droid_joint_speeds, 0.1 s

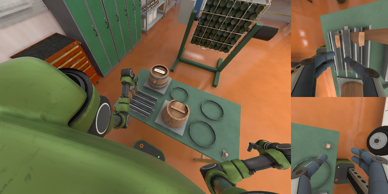R joints 43 13 99 15 -92 120, 427 -575 265, -23 -26 -94, -93 -24 30, 59, tips 0 -39 145, 12 37 146, -12 37 146. L joints 26 10 98 17 -86 145, 496 407 228, -22 2 -97, 96 -19 -22, 23, tips 0 21 145, 12 -20 146, -12 -20 146. Torso joints 784. Base. Camera 92 33 1004, 44 25 -86, 50 -87 0

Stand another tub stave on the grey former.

[0.00, 0.00, -0.01, 0.00, 0.00, 0.00, 0.53, 0.000, 0.000, 0.000, 0.000, 0.000, 0.000, 0.000, 0.000, 0.000, 0.12, 0.00, -0.34, -0.05, 0.38, 0.11, 0.81, 0.000, 0.000, 0.000, 0.000, 0.000, 0.000, 0.000, 0.000, 0.000, 0.000, 0.000, 0.000, 0.00]
